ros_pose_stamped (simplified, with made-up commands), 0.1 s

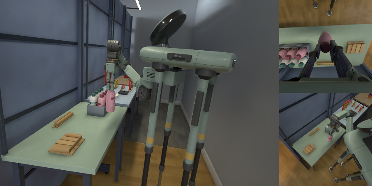R 395 187 279, 0 0 -100, -41 91 0, 28. Base. Camera -289 957 517, 51 -83 -25, -84 -54 9
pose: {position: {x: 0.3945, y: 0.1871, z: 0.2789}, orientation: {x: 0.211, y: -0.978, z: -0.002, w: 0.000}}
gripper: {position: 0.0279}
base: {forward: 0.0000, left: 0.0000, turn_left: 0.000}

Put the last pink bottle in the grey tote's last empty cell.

pose: {position: {x: 0.4248, y: 0.1407, z: 0.2917}, orientation: {x: 0.206, y: -0.979, z: 0.002, w: -0.001}}
gripper: {position: 0.0222}
